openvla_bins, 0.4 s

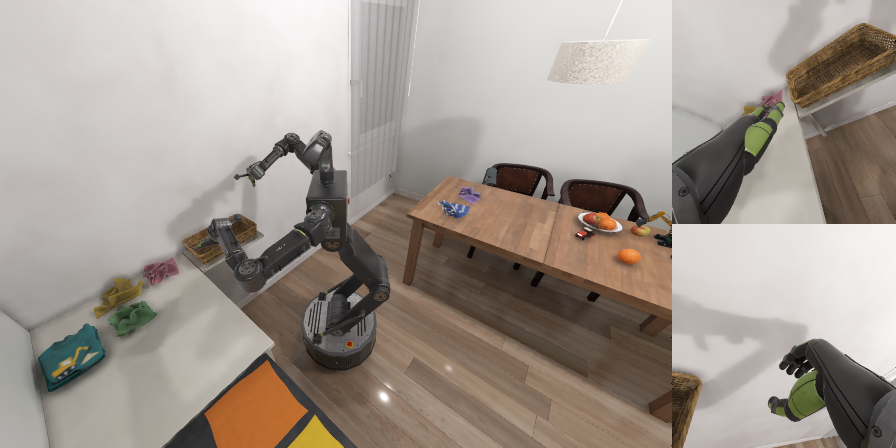R -501 -256 1513, -18 49 86, -41 -83 38, 44, tips 15 17 125, 21 76 125, 4 76 125, -12 77 121, -27 79 109. L -540 134 1177, 3 81 58, 89 25 -39, 29, tips 55 -104 74, 27 -143 96, 5 -153 102, -18 -145 97, -40 -123 85. Base. Camera 1774, -4 -81 -58

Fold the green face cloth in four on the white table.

128 128 128 128 128 128 117 128 128 128 128 128 128 128 128 128 128 128 128 128 128 128 128 128 128 128 128 128 78 128 128 128 128 128 128 128 128 128 128 128 128 128 128 128 129 131 164
